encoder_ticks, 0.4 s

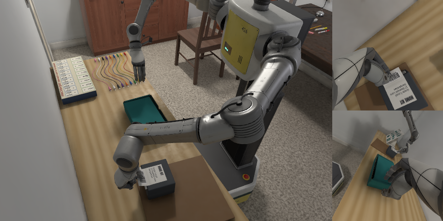R joints 78 78 -112 109 -25 25 86, 513 -223 158, 2 13 -99, 17 98 14, 29, tips 15 28 134, 24 73 136, 7 73 135, -11 74 131. L joints 75 54 -92 75 100 -61 36, 685 319 98, -57 -13 -81, -82 2 58, 0, tips 17 -40 133, 18 -53 134, 7 -47 72, -10 -44 63. Torso joints 757. Base. Camera 771 796 911, -27 -67 -69, -94 35 3
2932,2938,776,3288,1767,2330,3029,29,15,28,134,24,73,136,7,73,135,-11,74,131,2903,2663,1006,2899,3188,1352,2457,0,17,-40,133,18,-53,134,7,-47,72,-10,-44,63,757,0,0,2048

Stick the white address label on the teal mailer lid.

2933,2939,776,3289,1767,2329,3029,30,15,28,134,24,74,136,7,74,136,-11,74,131,2930,2707,1016,2964,3187,1329,2487,0,18,-55,128,20,-42,129,7,-48,68,-11,-45,60,757,0,0,2048
